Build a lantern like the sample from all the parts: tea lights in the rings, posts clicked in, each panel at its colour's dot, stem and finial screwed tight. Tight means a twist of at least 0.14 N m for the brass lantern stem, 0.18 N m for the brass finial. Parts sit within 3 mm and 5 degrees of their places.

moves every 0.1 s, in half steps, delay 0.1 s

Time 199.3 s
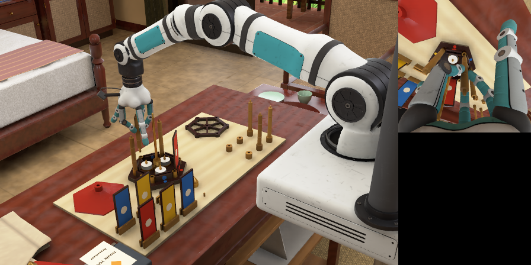C529 R447680590500600501579500561007t500487645i597468642m507509646r494509646l404469642e511580527

hold
R495504505
hold
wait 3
R497506504
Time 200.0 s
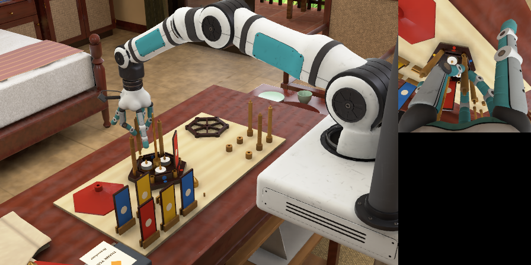C529 R447682590499600501579500561007t500487645i597468642m507509646r494509646l404469642e511581527

R497508504498500500500
R497510504
R495514505
R495518505
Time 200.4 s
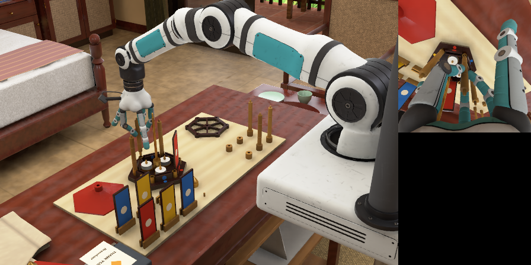C529 R448683590499600500579500561007t500487645i597468642m507509646r494509646l404469642e511582527

R495518505
hold
hold
hold
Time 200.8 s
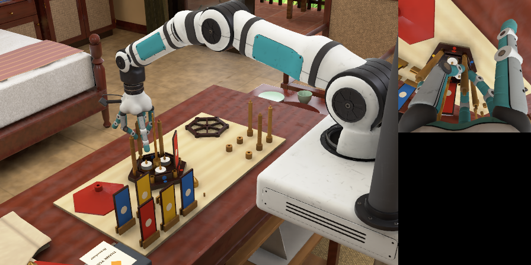C529 R448685590499600500579500561007t500487645i597468642m507509646r494509646l404469642e511583527

R495512507
R495520507
R495524505r511482486
R493520507
R493518507
